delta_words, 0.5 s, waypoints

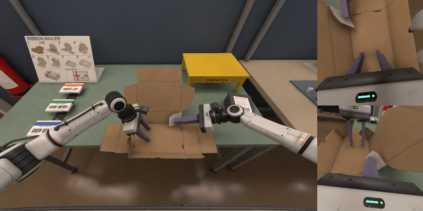R 93 530 342, -87 47 17, 19 0 98, 0. L -55 560 287, 37 93 0, -2 0 -100, 50. Base. Head 0 50. Camera 578, 0 76 65, 100 0 0

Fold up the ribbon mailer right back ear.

R right 4 up 2 near 1 tipaway 0 open 1 L right 1 down 8 near 2 tipaway 0 open 1 B500500500 E500500
